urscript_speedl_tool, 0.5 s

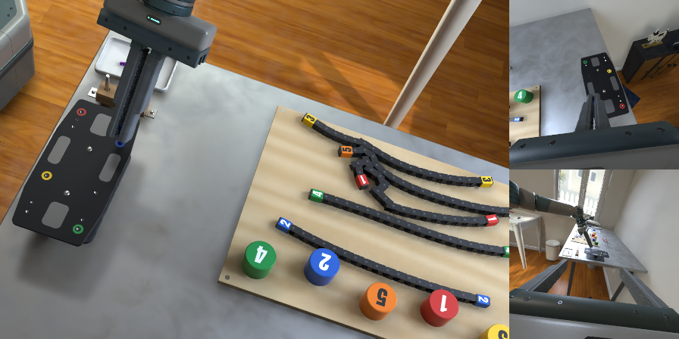R -464 597 703, 87 30 -40, -38 -12 -92, 128. L -24 759 527, -22 82 -53, -92 0 39, 5. Camera 839, 16 83 53, 98 -19 0

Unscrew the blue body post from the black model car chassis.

speedl(in_tool([0.000, 0.000, -0.001, 0.00, 0.00, 0.00]), a=5) # right
rq_move(0) # right
speedl(in_tool([0.000, 0.002, -0.001, 0.38, -0.01, -0.54]), a=5) # left
rq_move(255) # left
